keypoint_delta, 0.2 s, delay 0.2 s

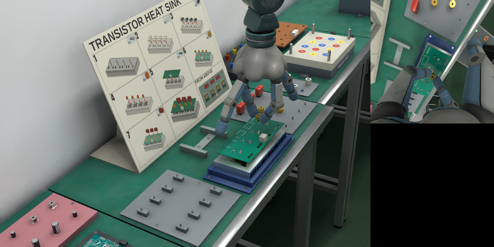R 122 557 954, -1 100 -1, 61 0 -79, 11, tips 0 -15 157, 108 0 150, 0 15 157, -107 0 151. Camera 659, -3 51 86, 100 6 0

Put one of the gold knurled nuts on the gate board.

R470498451504500489500500514t500504498i500500500m500493497r499500500
